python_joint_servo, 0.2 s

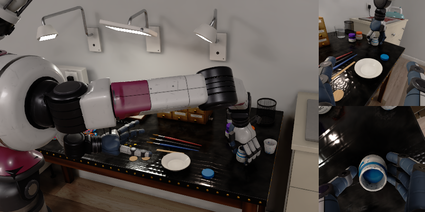R joints 100 60 49 69 102 50 -53, 568 -557 23, 12 -7 -99, -50 -87 0, 53, tips 0 -37 145, 23 34 147, 0 34 147, -23 34 147. L joints 69 1 63 110 -33 63 12, 382 -246 135, 57 -81 -14, -82 -57 0, 126, tips 0 76 145, 23 -102 129, 0 -74 147, -23 -102 129. Torso joints 204. Camera -447 -709 757, 80 38 -46, 39 -92 -7
right.servo_j([1.743, 1.044, 0.860, 1.204, 1.775, 0.872, -0.933])
right.gripper.move(0.053)
right.move_thumb(0.000, -0.037, 0.145)
right.move_index(0.023, 0.034, 0.147)
right.move_middle(0.000, 0.034, 0.147)
right.move_ring(-0.023, 0.034, 0.147)
left.servo_j([1.212, 0.014, 1.098, 1.912, -0.570, 1.107, 0.207])
left.gripper.move(0.126)
left.move_thumb(0.000, 0.076, 0.145)
left.move_index(0.023, -0.102, 0.129)
left.move_middle(0.000, -0.074, 0.147)
left.move_ring(-0.023, -0.102, 0.129)
torso.move(0.204)

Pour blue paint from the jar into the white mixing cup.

right.gripper.move(0.038)
right.move_thumb(0.000, -0.030, 0.145)
right.move_index(0.023, 0.028, 0.147)
right.move_middle(0.000, 0.028, 0.147)
right.move_ring(-0.023, 0.028, 0.147)
left.move_index(0.023, -0.102, 0.130)
left.move_ring(-0.023, -0.102, 0.130)
